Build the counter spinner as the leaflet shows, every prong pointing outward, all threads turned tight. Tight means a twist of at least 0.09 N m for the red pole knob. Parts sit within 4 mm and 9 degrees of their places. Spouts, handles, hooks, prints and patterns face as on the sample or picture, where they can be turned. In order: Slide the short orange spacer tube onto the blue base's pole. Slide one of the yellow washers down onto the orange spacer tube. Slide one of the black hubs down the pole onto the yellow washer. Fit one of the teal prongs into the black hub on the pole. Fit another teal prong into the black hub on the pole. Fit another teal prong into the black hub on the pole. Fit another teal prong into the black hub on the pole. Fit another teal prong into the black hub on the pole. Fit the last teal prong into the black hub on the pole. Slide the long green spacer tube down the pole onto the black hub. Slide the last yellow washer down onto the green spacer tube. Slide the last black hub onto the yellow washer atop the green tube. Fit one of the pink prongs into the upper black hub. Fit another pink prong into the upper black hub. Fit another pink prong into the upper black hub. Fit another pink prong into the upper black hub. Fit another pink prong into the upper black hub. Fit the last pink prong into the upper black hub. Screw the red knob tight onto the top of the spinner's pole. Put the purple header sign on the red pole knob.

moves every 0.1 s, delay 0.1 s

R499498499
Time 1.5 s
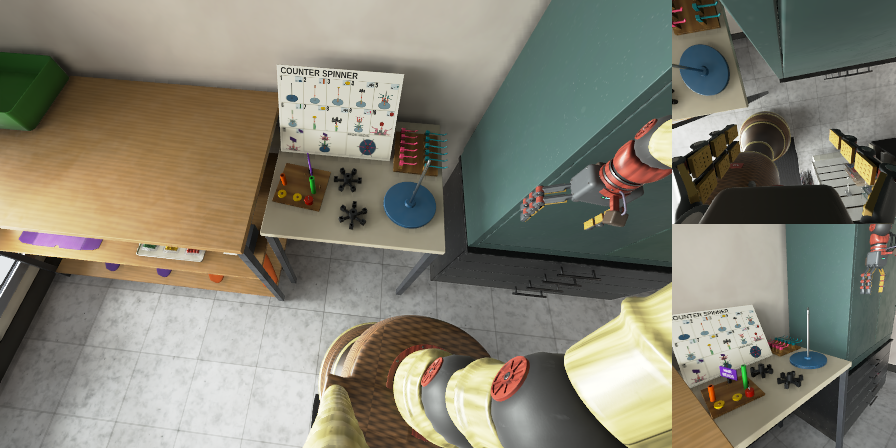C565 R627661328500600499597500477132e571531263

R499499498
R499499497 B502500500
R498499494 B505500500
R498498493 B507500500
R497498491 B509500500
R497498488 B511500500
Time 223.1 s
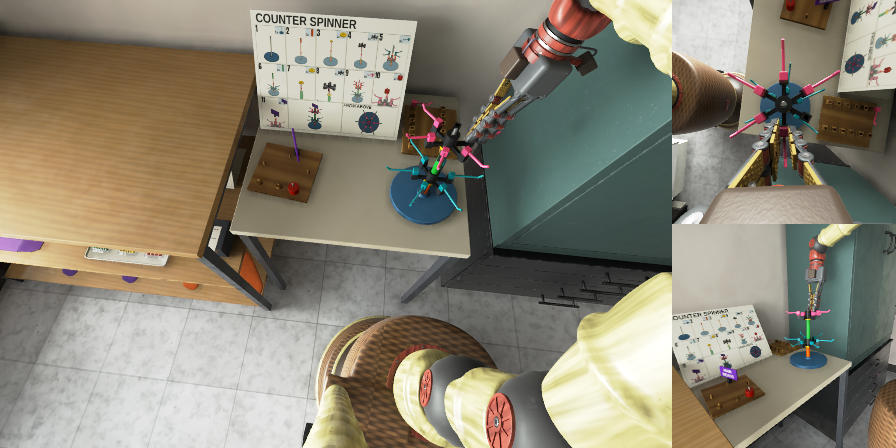C565 R571619358480598497495502600012e556528261

R501499496500508500500
R501498497500504500510
R501498498500502500507
hold
hold
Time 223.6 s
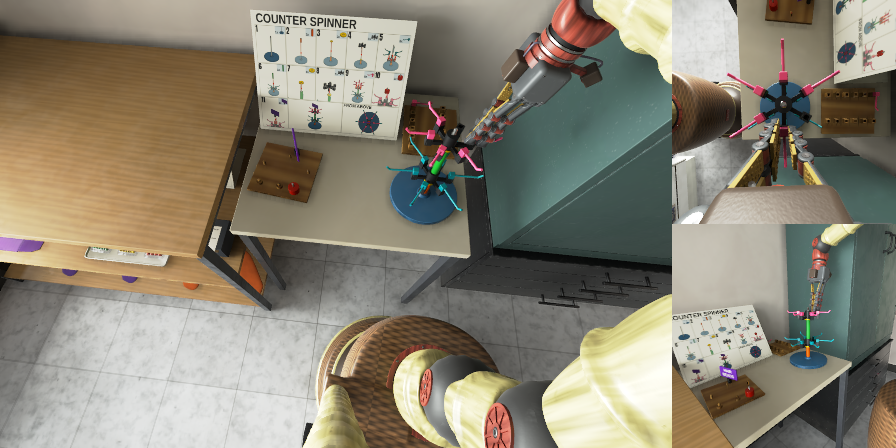C565 R571619356480598500509502600012e555528258

hold
hold
hold
hold
R500497499
R500494499
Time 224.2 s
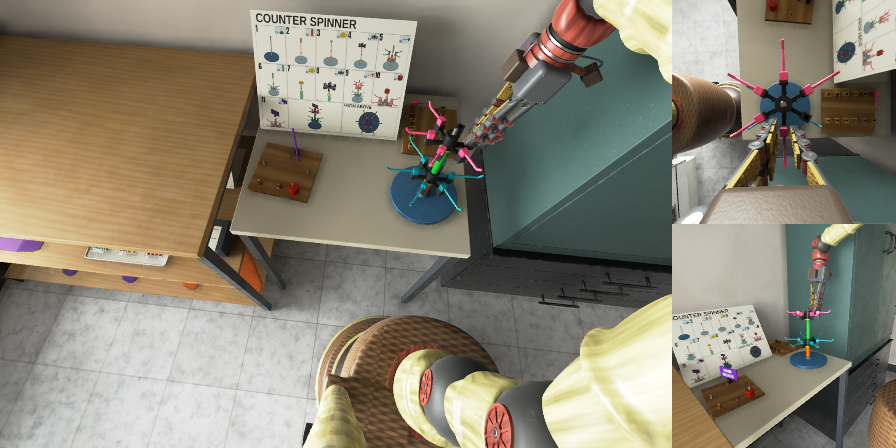C565 R571619356480598500509502600019e555528258

R500489500
R500485503
R499488516
R498494530
R496505541500501501500
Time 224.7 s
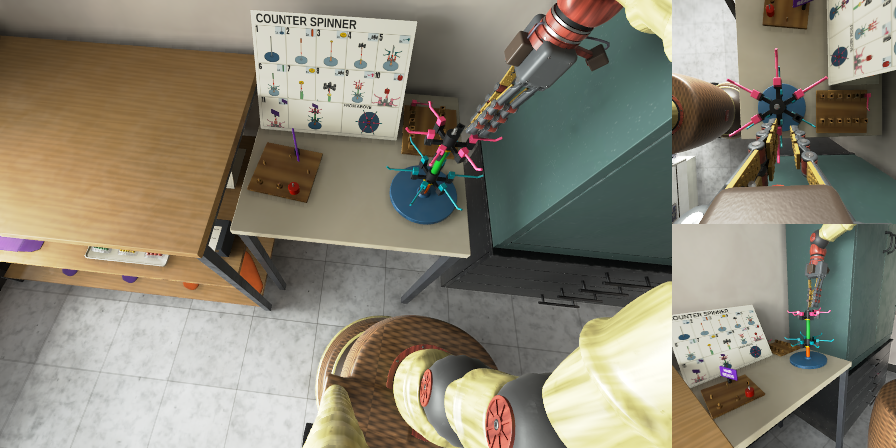C565 R570614362480598500509502600019e556528261

R495512546
R495519546501501501500
R494522545502501500500
R494526543502502500500
R495528542
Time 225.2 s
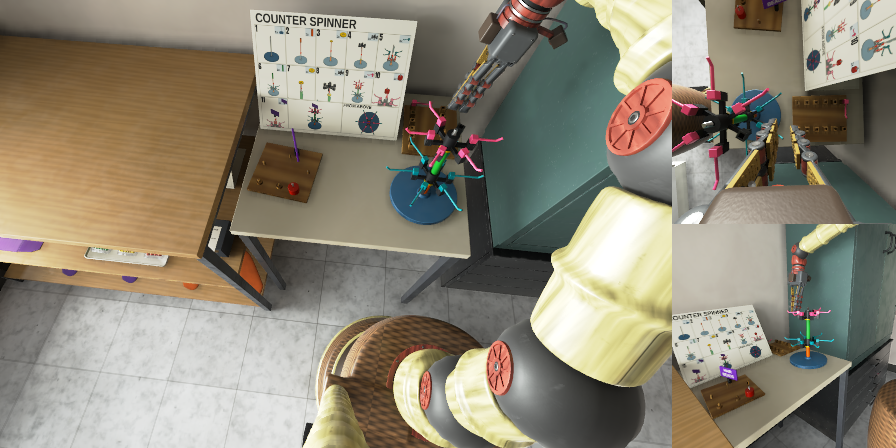C565 R567623385480598500511502599019e559535282

R495530542
R495530542501501501500
R495531541
R494531540502501500500
R494532540
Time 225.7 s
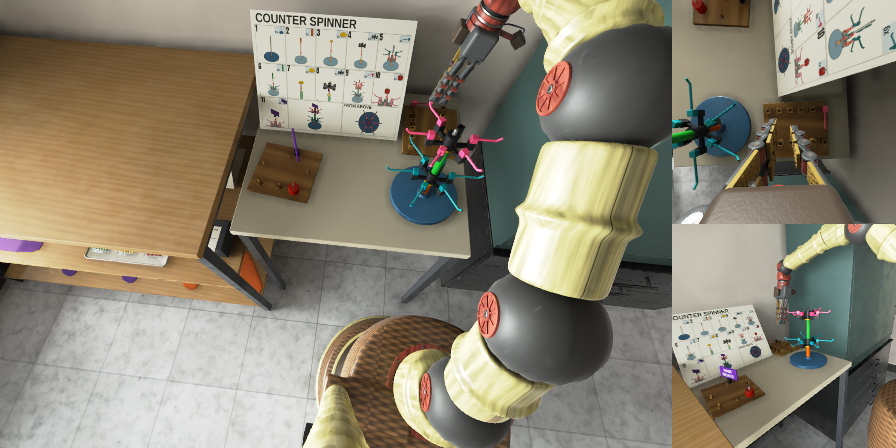C565 R564640408479598500512502599019e561548304

R494531540
R495531538
R495529536
R496524528
R497517520
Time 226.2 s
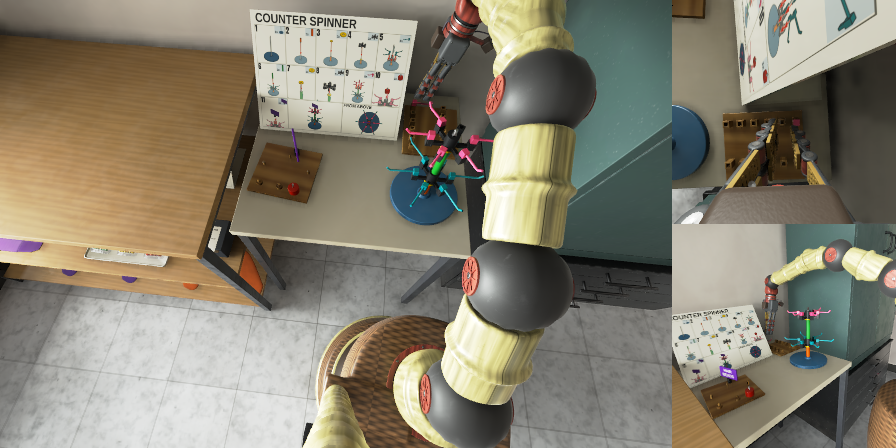C566 R561657428480598501513502599019e561567323

R499509511
R500503504
hold
R500498499
hold
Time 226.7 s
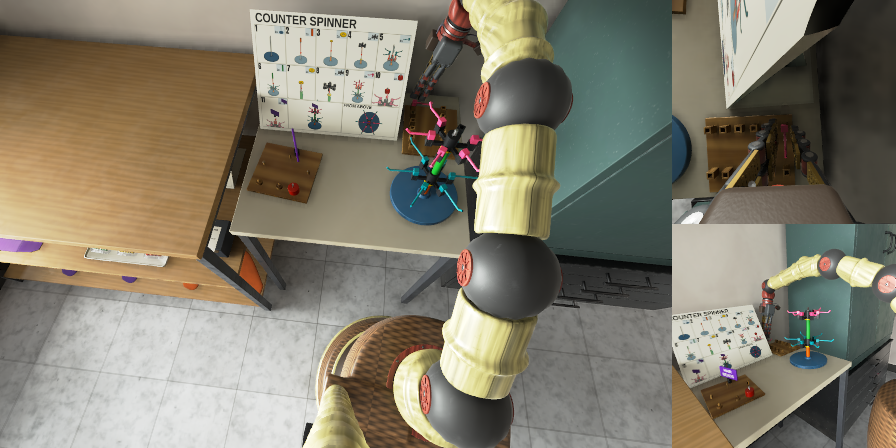C566 R560661433480598502513501599019e561574328

hold
R501498499
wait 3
R501500499
R501502499
R501507498
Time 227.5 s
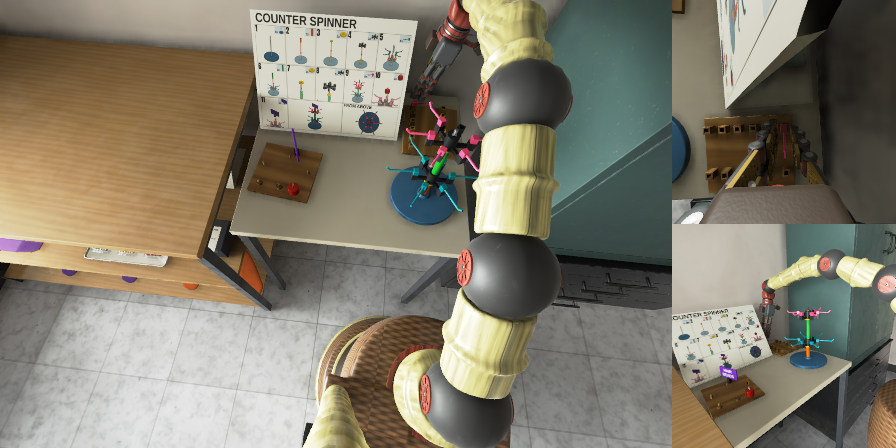C566 R560661433480598502513501599019e561574329

R501511498
R501513498
R500512498
R500508498
R500504499
